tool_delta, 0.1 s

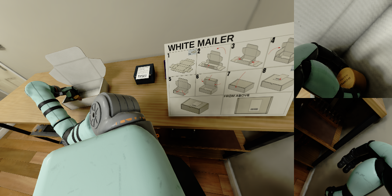R 304 468 -186, -5 100 -2, 39 3 92, 37, tips 13 14 105, 18 64 106, 4 64 105. L -557 389 412, 0 100 0, 12 0 -99, 33, tips 13 -14 105, 18 -59 105, 4 -60 105. Base. Head 69 46. Camera 1275, -16 76 63, 98 21 0

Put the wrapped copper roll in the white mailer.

R500500500500500500500t500501500i501501499m500500500 L501501504500500500485t502472492i499517495m500510497 B500500500
